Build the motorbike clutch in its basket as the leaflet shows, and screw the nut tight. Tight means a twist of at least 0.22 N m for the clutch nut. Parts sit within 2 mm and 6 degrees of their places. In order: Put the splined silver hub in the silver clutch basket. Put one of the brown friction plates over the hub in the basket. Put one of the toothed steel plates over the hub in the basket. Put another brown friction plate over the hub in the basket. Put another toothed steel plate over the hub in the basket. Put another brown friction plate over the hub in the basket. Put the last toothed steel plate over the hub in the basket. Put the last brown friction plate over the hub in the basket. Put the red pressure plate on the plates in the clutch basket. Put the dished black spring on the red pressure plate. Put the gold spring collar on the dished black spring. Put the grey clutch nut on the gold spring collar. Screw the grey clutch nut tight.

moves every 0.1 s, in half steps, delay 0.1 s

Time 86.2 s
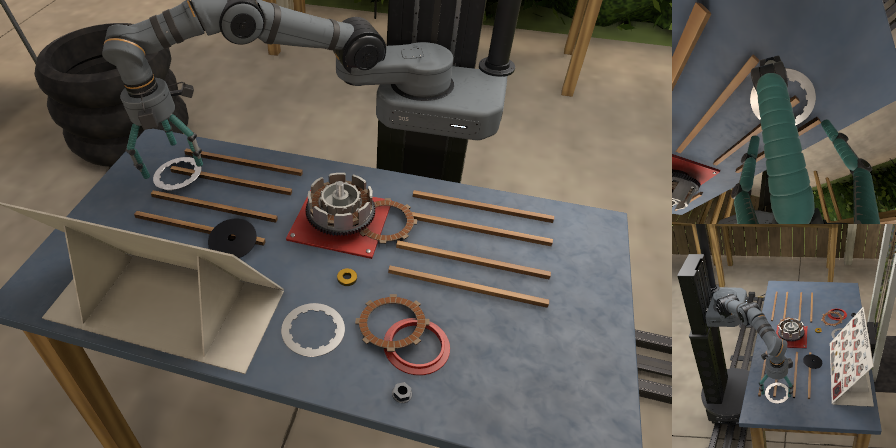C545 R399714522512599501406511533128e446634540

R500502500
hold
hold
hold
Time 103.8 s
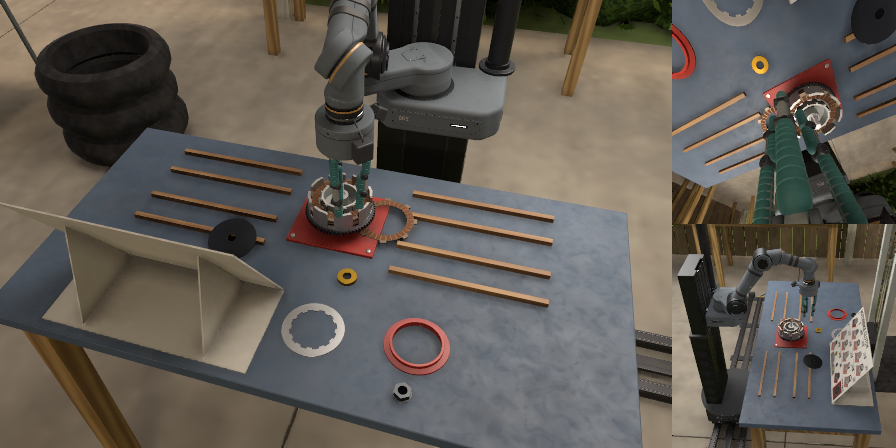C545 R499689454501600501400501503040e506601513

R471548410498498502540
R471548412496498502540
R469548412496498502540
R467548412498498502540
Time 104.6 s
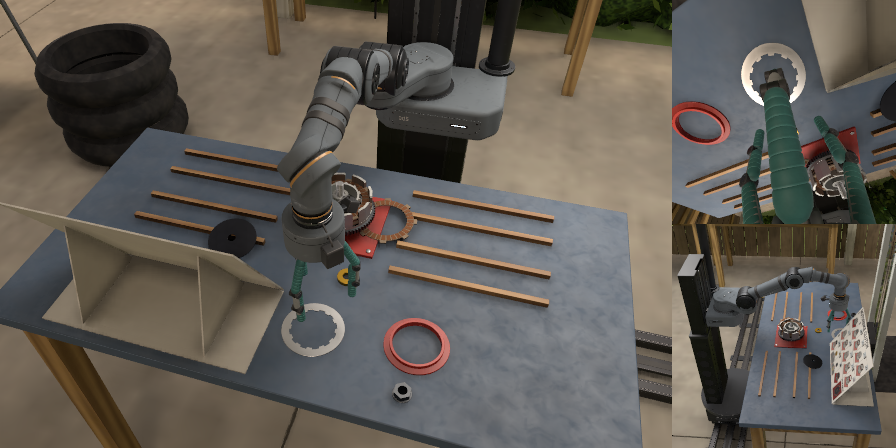C545 R486709416501600501400501500109e502630474

R486528464
R494520482
R496510492
R498504496
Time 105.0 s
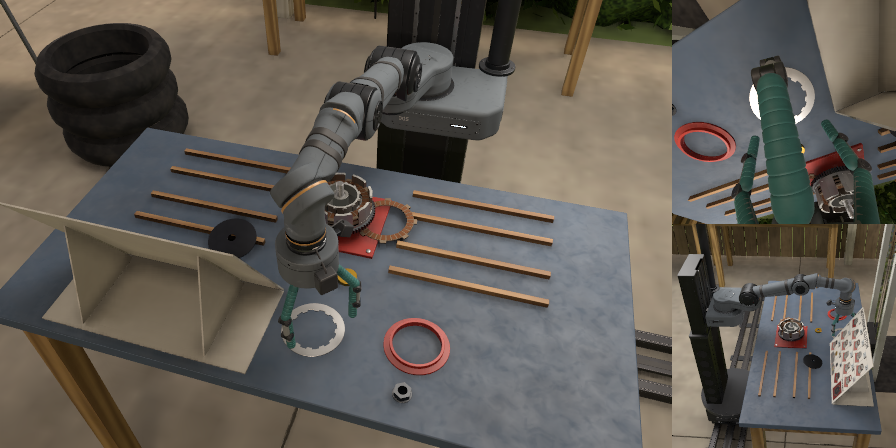C545 R484715410501600500400501500128e503643465

hold
hold
hold
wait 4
R500520498
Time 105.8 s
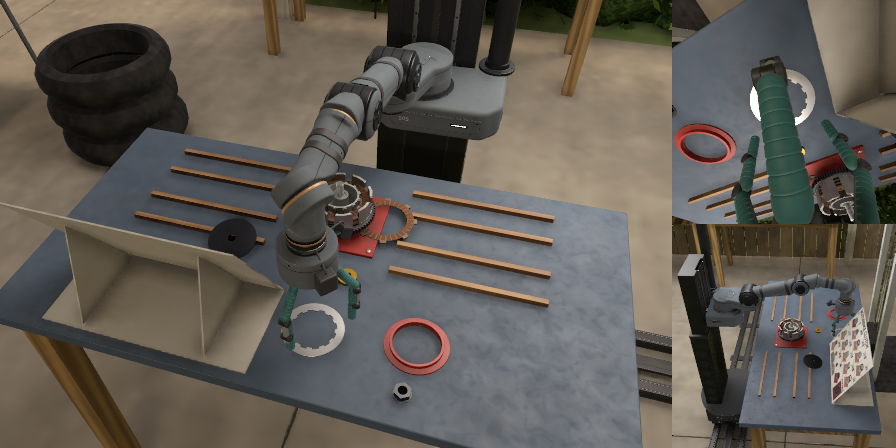C545 R484715410500600500400500500128e503643465

R500538496
R500538498
R500524498
R500512500500500500500
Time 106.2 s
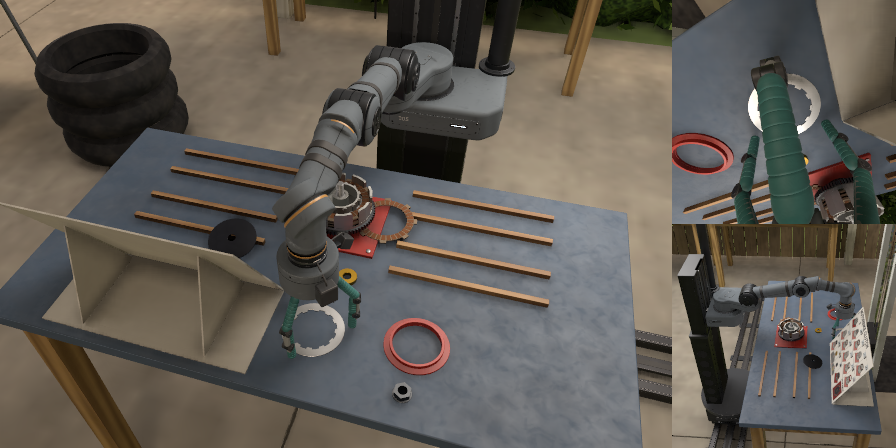C545 R484722409500600500400500500128e503645465

R500506500
hold
hold
hold
R500500498500500500477
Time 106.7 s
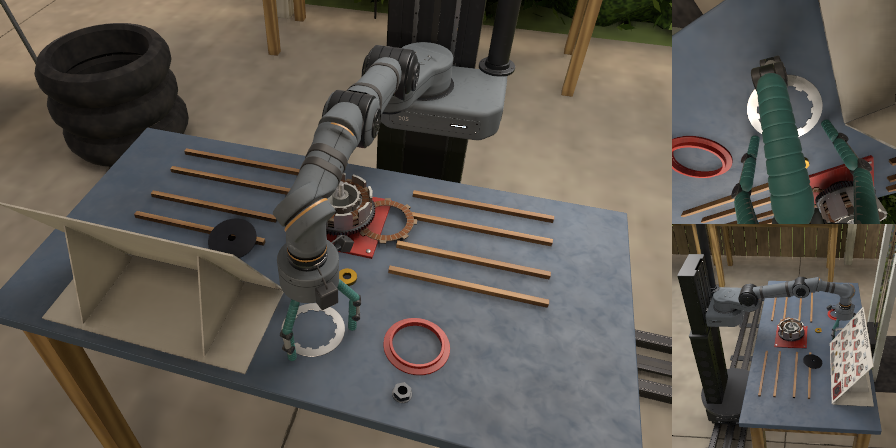C545 R484723409500600500400500500128e503646465

hold
R500500500
hold
hold
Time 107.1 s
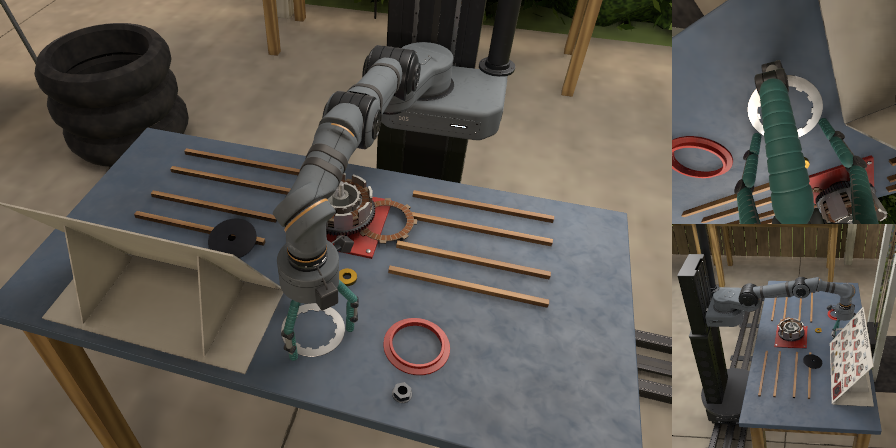C545 R484723409500600500400500500117e503646464

hold
hold
hold
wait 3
R502474510
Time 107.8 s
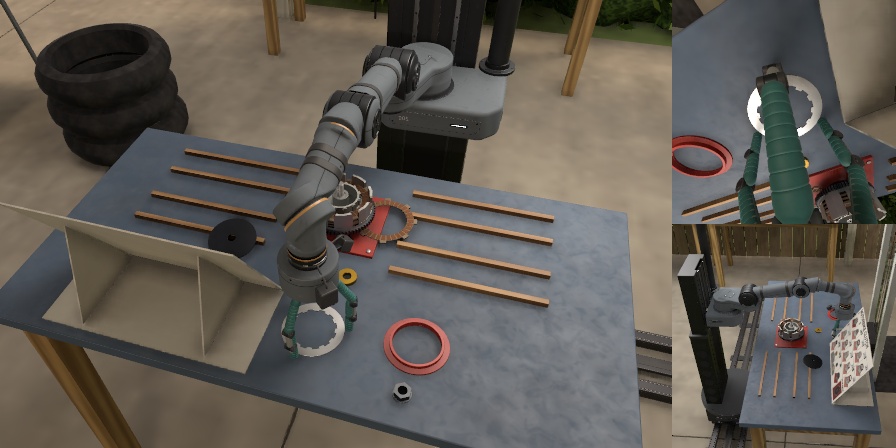C545 R484723409500600500400500500116e503646464

R504446526e492448530
R507430552500498500500
R513432578
R519438592500496498500
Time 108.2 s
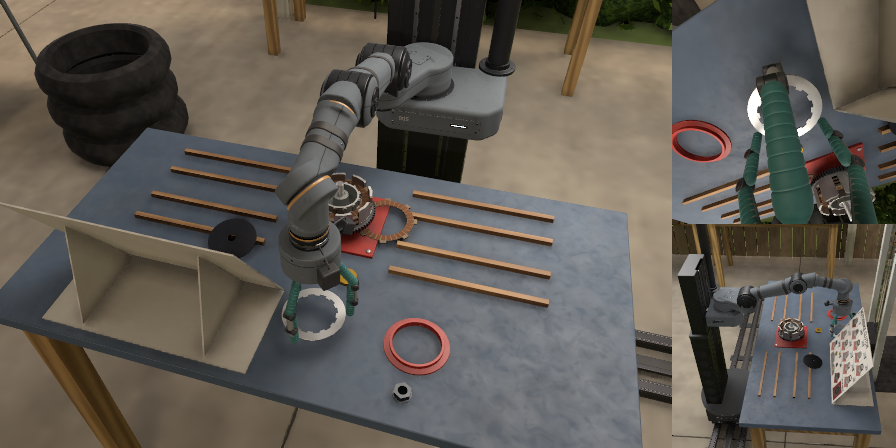C545 R484714415499600500400499499116e502636471

R521446598502496498500
R519450598504496498500
R519450598
R519450598504496498500
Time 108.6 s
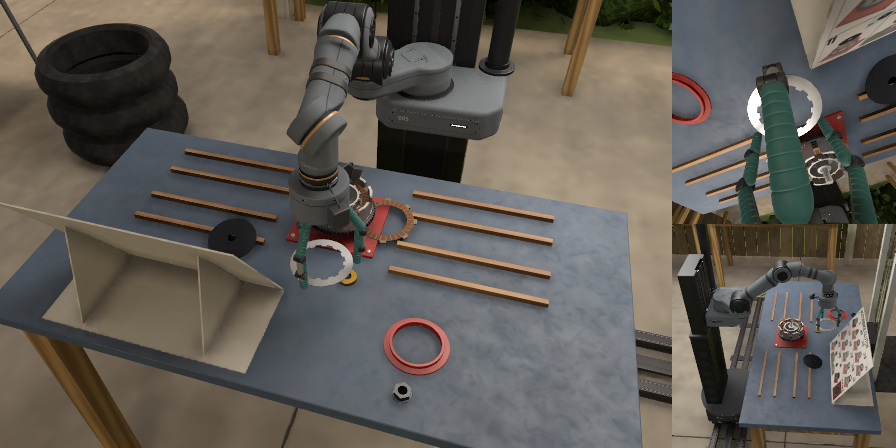C545 R488701435499600499400499496116e501616492

R519450598
R519454600504496498500
R519464602
R519484604504496498500
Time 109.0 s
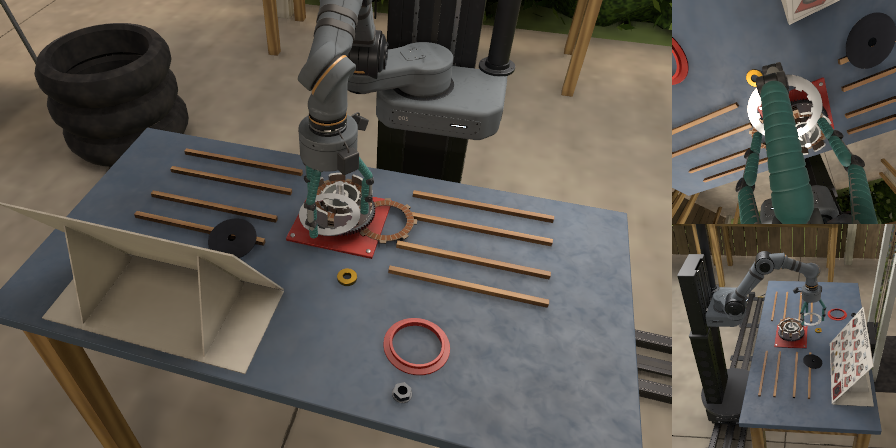C545 R492691457499600499400499494116e503603514

R519506600
R515532576502498498500
R509550550
R506546524e496512504
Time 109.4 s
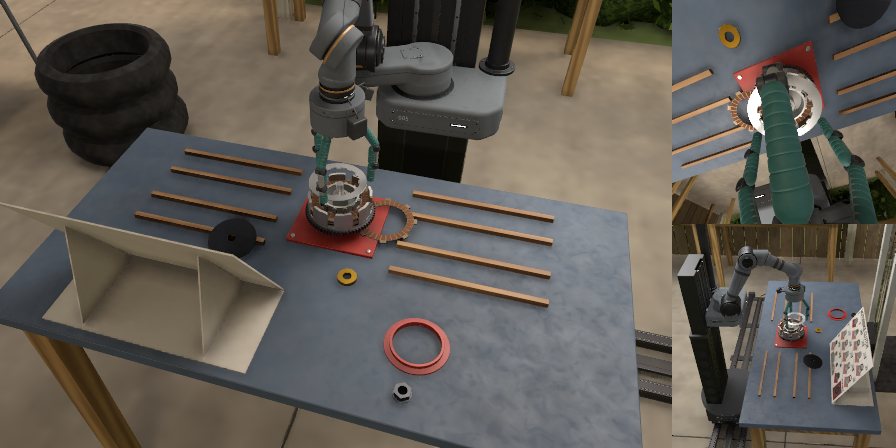C545 R496692477499600499400499491116e505596532

R502530506
R500514502
R500506500
hold
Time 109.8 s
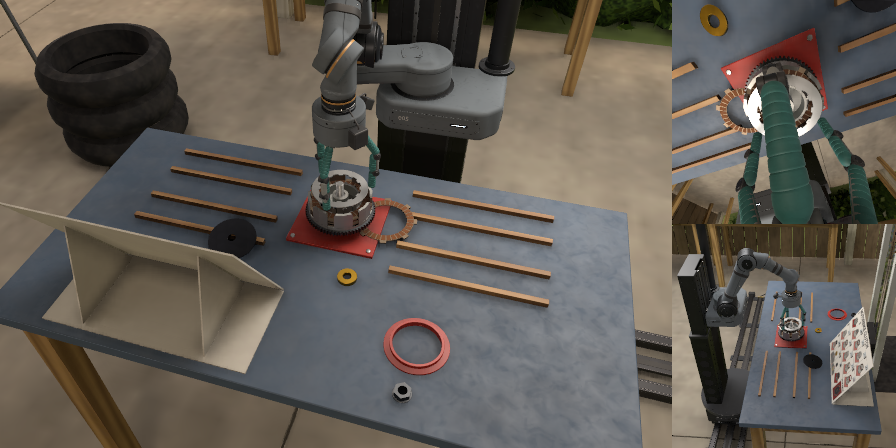C545 R497699480500600500400500491116e504598532

hold
hold
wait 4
R500508500
R500516500
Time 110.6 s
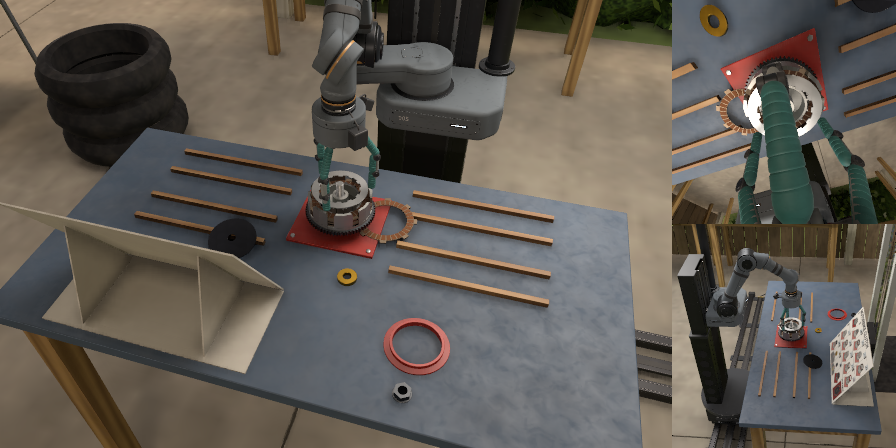C545 R497699480500600500400500491116e504598532

R500514500
R502506500
R502502500
hold
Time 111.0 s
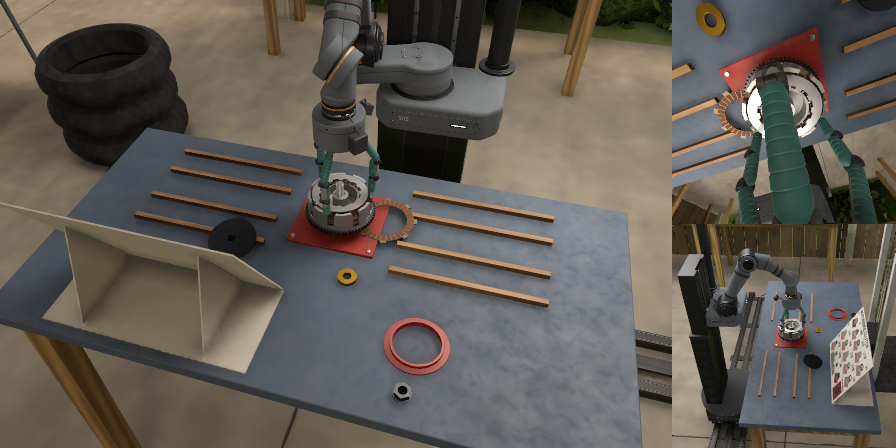C545 R497702480500600500400500491116e504598531

hold
R500500500500500500514
hold
hold
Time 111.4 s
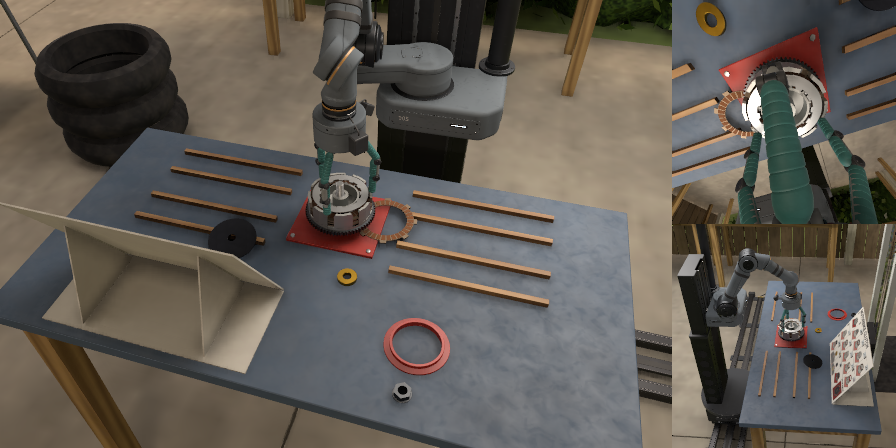C545 R497702480500600500400500491119e504599530

hold
hold
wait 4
R500474500
R500446500
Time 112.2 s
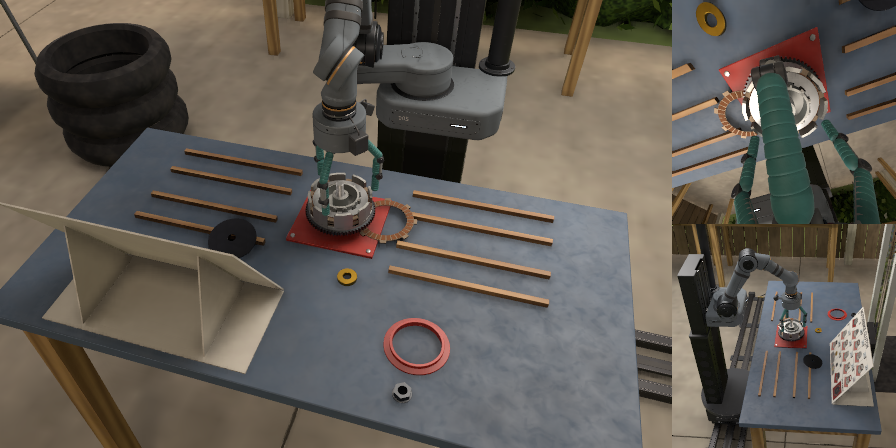C545 R497702480500600500400500491128e504599530

R510424496
R524418490
R550446477502498500500
R576484465502496500460
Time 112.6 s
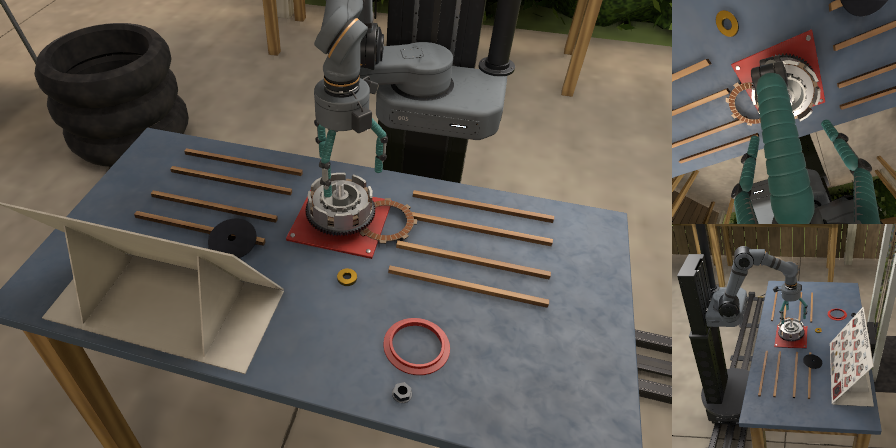C545 R499687479500600500400500491128e506595535

R588512459502498500460
R590528461500498500460
R586536463500498500460
R578542467500498500460
